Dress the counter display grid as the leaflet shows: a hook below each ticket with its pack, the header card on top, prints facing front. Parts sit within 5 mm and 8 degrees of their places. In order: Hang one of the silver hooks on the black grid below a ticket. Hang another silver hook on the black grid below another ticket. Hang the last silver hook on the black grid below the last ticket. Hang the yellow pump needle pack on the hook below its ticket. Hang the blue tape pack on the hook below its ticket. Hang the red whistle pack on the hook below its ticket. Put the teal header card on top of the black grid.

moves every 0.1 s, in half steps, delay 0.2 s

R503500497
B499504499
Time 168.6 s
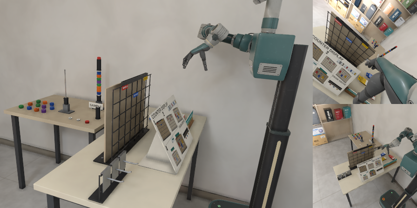C516 R552538582499600499403500524096t515488623i521606624m504606625r487607622l472604602e578491660

B497513498
B494526495
B491539493
R501498487 B489549491
B487556490
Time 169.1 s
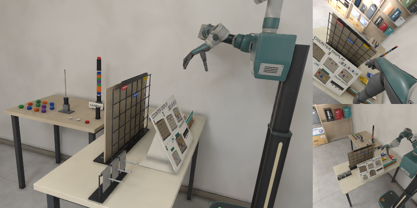C516 R552538574500600499403500526096t515488623i521606624m504606625r487607622l472604602e578491650

B487558489
B487557489
B488553490
B489546491
B492536493
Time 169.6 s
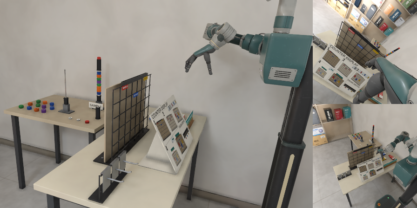C516 R552538545499600499404500529096t515488623i521606624m504606625r487607622l472604602e581491622

B495525496
B498512498
hold
hold
hold
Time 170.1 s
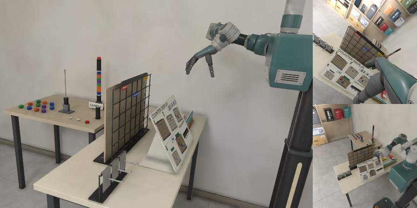C516 R551538534500600500405500531096t515488623i521606624m504606625r487607622l472604602e582491611

hold
hold
hold
hold
hold
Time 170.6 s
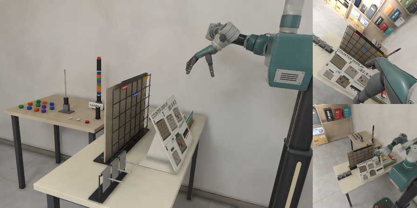C516 R551538535499600499405500531096t515488623i521606624m504606625r487607622l472604602e581491611

R482518505498500496500t500501500i500499500m500499500r500499500l500499500
R459536509498502490500t500505501i500495501m500495500r500495500l500497502
R437554516499502486500i500494501
R425566521498502485500t500504501m500495500r500495500
R420574525496502483500t500508502i500496501m500499500l500498501
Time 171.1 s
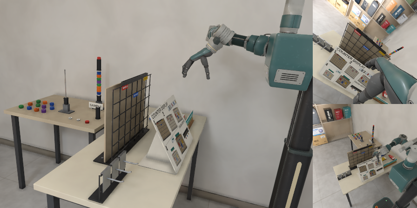C516 R543545538506600498405506532094t515492624i521601625m504602625r488602622l472602604e582495613

R422574529497502486500t500501500i499500500m500498500l500498501
R424574533497500489500i500501500
R429572533494500492500
R445568528496498496500t500499500
R466562520497498500500
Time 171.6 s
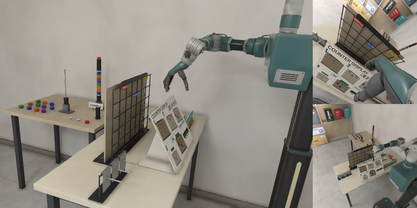C516 R523565546520598495407520532090t515494624i521599626m504599625r488600622l472600605e581507613

R488560508
R506558497
R515550492
R521538489
R528520487
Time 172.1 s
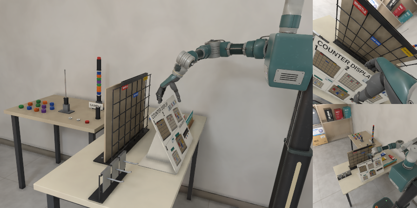C516 R519581549520598493407521531090t515494625i521600626m504599625r488600622l472600605e582515612

R535506486
R539500487i500499500
R539500487
R535500486i500498500
R531500487
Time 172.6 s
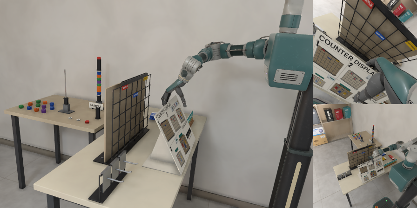C516 R528584546519598493407520531090t515494625i521600625m504599625r488600622l472600605e583517614

R518498492
R507498495
hold
hold
hold
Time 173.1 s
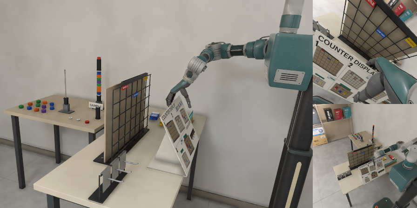C516 R532584545520598493407521531090t515494625i521599625m504599625r488600622l472600605e584517614

hold
R503498494
Ri500499501
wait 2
R503500497
hold
R501498499t500498500i500501500m500503500r500503500l500502499
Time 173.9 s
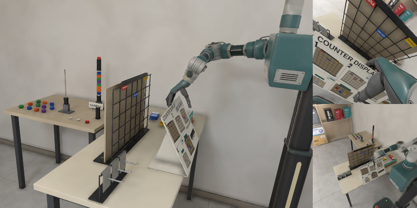C516 R532584544520598493407521531090t515494625i521599626m504599625r488600622l472600605e584517614

R494484500i500502500
R487466502m500502500r500502500
R489448503
R493436502499500501500
R497444503483498509500
R497462506467498519500
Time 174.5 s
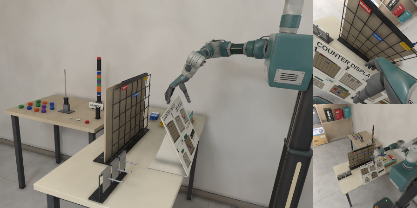C516 R529574545519598493407520531094t515492624i521601626m504602625r487602622l472601604e584512615

R501482511460498520500
R502496510461498519500
R500502506468500514500
R500502500478502510500
hold
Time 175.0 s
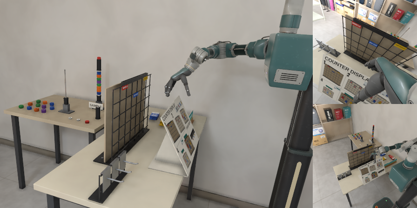C516 R528569547504593462404514523094t515492624i521601626m504602625r488602622l472602604e599517628

R500500497497500500500
R501500499
hold
hold
hold
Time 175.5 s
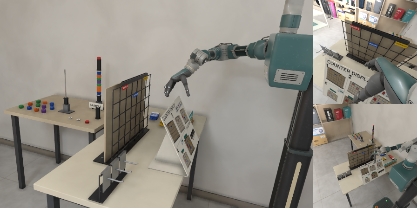C516 R528569547503591458404514523094t515492624i521601626m504602625r488602622l472602604e601518629

B500502502
B502510509
B503522519
B505535529
B506545537
B507553544
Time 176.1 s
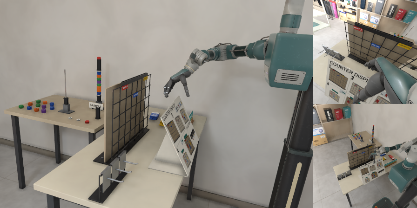C516 R525569538504591458403514520094t515492624i521601626m504602625r488602622l472602604e591518619

B507559550
B507562553
B506564554
B506563553
B506561551
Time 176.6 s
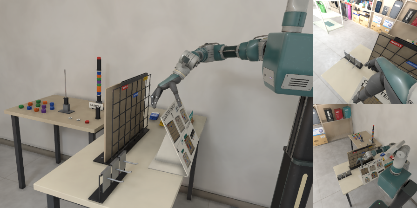C516 R510569486512591460401514502094t515492624i521601626m504602625r488602622l472602604e562518577

B507556548
B506549542
B505540534
B504529525
B503518516
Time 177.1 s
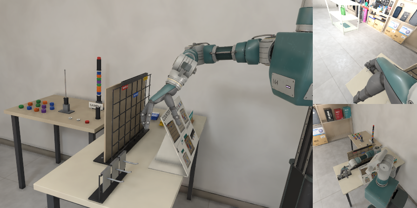C516 R507569433519591463402514484094t515492624i521601626m504602625r488602622l472602604e542518535

hold
hold
hold
hold
hold
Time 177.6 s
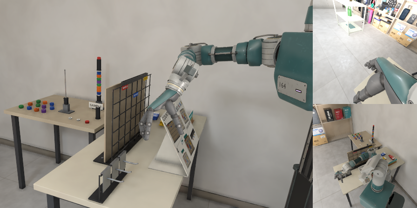C516 R507569423520591463403514481094t515492624i521601626m504602625r488602622l472602604e539518528

hold
hold
hold
hold
hold
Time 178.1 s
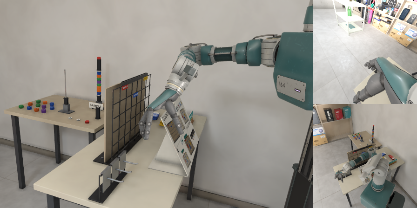C516 R507569422520591463403514481094t515492624i521601626m504602625r488602622l472602604e539518528

R501504501489502498500
R502508507476504494500
R503516514464506489500
R504520517457508485500
R504528520454512480500
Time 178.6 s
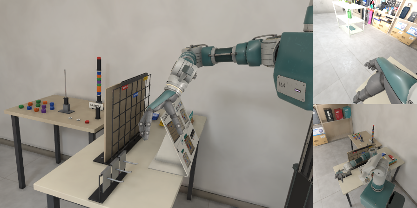C516 R507570423522585452403515481094t515492624i521601626m504602625r488602622l472602604e544522534

R505532521452514475500
R505536524455518472500
R506540527459522471500
R507544528462526468500
R508544527464528468500
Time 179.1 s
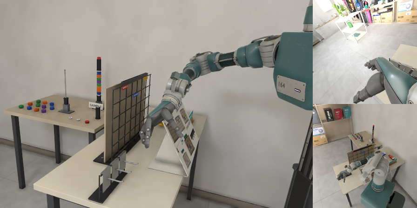C516 R508577428529552419405528484094t515492624i521601626m504602625r488602622l472602604e557531544

R508544527467530468500
R507544525470532467500
R505544524471534466500
R508544521473534467500
R506540517477534471500e572576498
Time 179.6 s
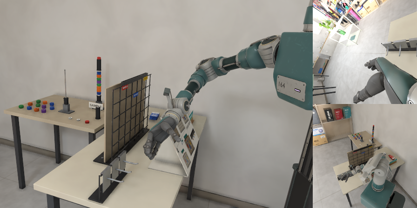C516 R508588436514516402415553497094t515492624i521601626m504602625r488602622l472602604e567539548

R505536515480532474500e583584489
R503534514480534474500e592588479
R501536517479538473500e606596461
R498536517479544473500e615598442
R497536519480546474500e611590425
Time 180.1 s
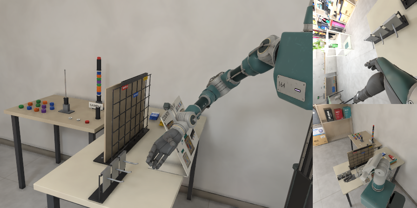C516 R508598441483495402434574507094t515492624i521601626m504602625r488602622l472602604e590562543

R492532517482546475500e606582407
R491532516480546477500
R488530513482548478500
R485528513482550478500
R484526512482550481500
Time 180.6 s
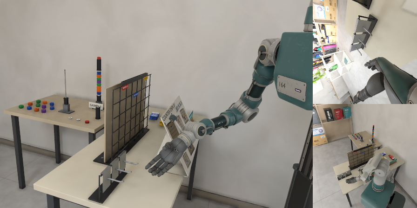C516 R504608448442487419459590515094t515492624i521601626m504602625r488602622l472602604e617583517

R482524511482552484500
R479520508485550487500e529508316
R483514504490538491500e513492320
R490506499494522495500e501488380
Re498494449
